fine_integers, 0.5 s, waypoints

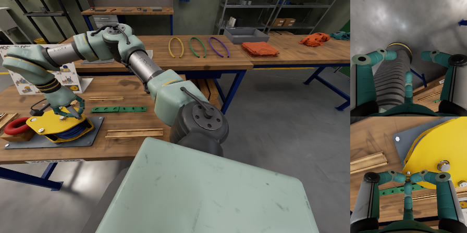R 566 -273 947, 0 0 -100, 90 -43 0, 12, tips 0 -15 132, 12 6 132, -12 5 132. L 415 410 1055, 0 -1 -100, 100 9 0, 57, tips 0 36 138, 32 -18 138, -32 -18 138. Base. Head -73 50. Camera 48 -73 1353, 18 -61 -77, -96 -29 0
56551,-27336,94742,-26601,-16706,7,1151,0,-1528,13173,1177,572,13207,-1179,522,13215,41452,40999,105462,21138,23204,-69,5689,0,3633,13792,3180,-1797,13810,-3180,-1789,13774,0,0,0,-12744,8744

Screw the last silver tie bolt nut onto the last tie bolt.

56638,-27716,93615,-26606,-16706,7,0,0,-1111,12899,657,222,12788,-662,120,12876,41461,41030,105447,21141,23206,-63,5662,0,3631,13799,3178,-1805,13818,-3241,-1779,13793,4,1,-1,-12729,8740
